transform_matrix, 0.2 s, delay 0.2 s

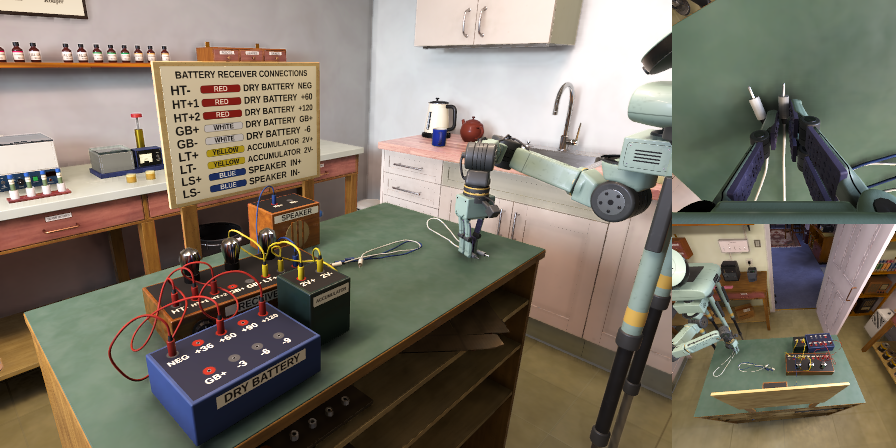R 467 323 19, 0 0 -100, 39 92 0, 11. Base. Camera -75 1318 482, 68 -64 -35, -68 -73 1
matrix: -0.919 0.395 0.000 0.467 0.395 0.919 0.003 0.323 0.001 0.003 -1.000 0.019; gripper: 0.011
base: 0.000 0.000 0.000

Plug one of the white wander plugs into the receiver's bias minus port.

matrix: -0.919 0.395 0.001 0.469 0.395 0.919 0.002 0.323 0.000 0.002 -1.000 0.034; gripper: 0.000
